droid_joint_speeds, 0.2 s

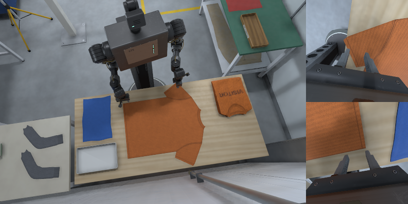R joints -31 -7 7 127 -20 -96 22, 213 -242 91, 0 0 -100, -19 -98 0, 50. L joints -27 14 -19 127 25 -97 78, 218 251 91, 0 0 -100, 98 -19 0, 44. Torso joints 891. Base. Camera 807 -106 1590, -32 6 -95, 32 95 -5

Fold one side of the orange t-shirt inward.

[-0.01, 0.01, -0.01, -0.02, -0.01, 0.03, 0.02, 0.54, 0.01, 0.00, -0.01, -0.02, 0.02, 0.01, -0.02, 0.60, -0.090, 0.000, 0.000, 0.00]
